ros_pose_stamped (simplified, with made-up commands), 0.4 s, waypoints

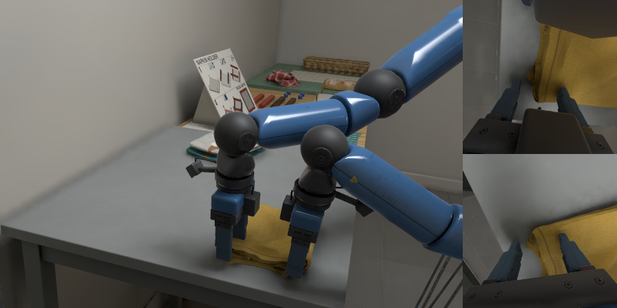R 516 212 33, 0 -8 -100, -7 -99 8, 64. L 388 212 34, 9 -9 -99, 0 -100 9, 65. Base. Camera 314 917 480, 27 -90 -34, -95 -31 6
right_pose: {position: {x: 0.5162, y: 0.2124, z: 0.0334}, orientation: {x: 0.998, y: -0.035, z: 0.002, w: 0.042}}
right_gripper: {position: 0.0637}
left_pose: {position: {x: 0.3884, y: 0.2125, z: 0.0340}, orientation: {x: 0.998, y: 0.002, z: 0.047, w: 0.046}}
left_gripper: {position: 0.0645}
base: {forward: 0.0000, left: 0.0000, turn_left: 0.000}

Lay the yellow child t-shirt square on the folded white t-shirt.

right_pose: {position: {x: 0.5175, y: 0.2117, z: 0.0232}, orientation: {x: 0.998, y: -0.035, z: -0.001, w: 0.042}}
left_pose: {position: {x: 0.3889, y: 0.2100, z: 0.0226}, orientation: {x: 0.998, y: 0.002, z: 0.036, w: 0.041}}
base: {forward: 0.0000, left: 0.0001, turn_left: 0.000}
